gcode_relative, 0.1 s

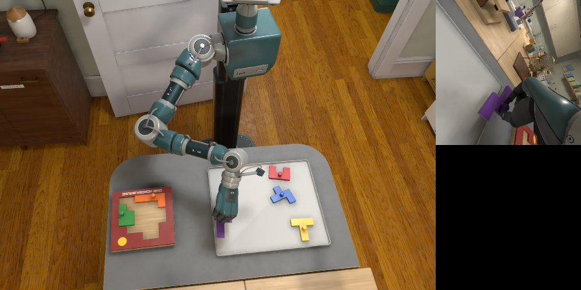R 600 -211 88, 3 -37 -93, 99 -9 6, 5, tips 15 29 125, 16 56 125, 7 44 69, -10 40 62, -21 39 56. Base. Camera 1024 -353 1260, -51 14 -85, 23 97 3

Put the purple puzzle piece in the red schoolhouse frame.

G91 G1 X-6.2 Y-12.4 Z3.3 A0.0 B0.5 C4.0 S0.0
